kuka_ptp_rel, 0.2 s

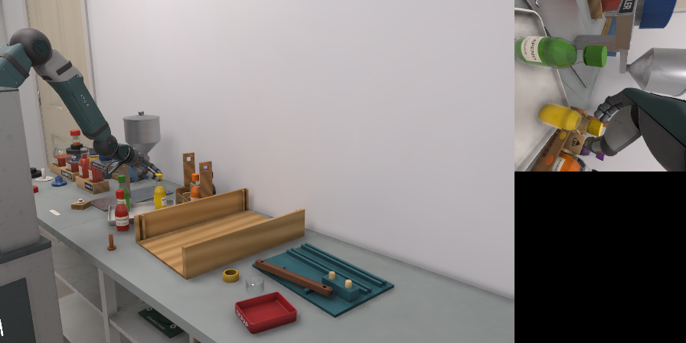R joints 84 42 110 -31 -63, 103 -640 132, -48 -60 -64, 78 -62 0, 39, tips 15 20 124, 24 74 125, 6 74 125. Torso joints 642. Base. Camera -1130 279 555, 62 -74 -26, -77 -64 0

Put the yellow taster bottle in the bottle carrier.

GRIP(30.0)
SET_thumb({thumb_x -0.3, thumb_y 4.4, thumb_z 0.4})
SET_index({index_x -1.0, index_y -4.1, index_z 0.0})
SET_middle({middle_x 0.0, middle_y -4.1, middle_z 0.0})
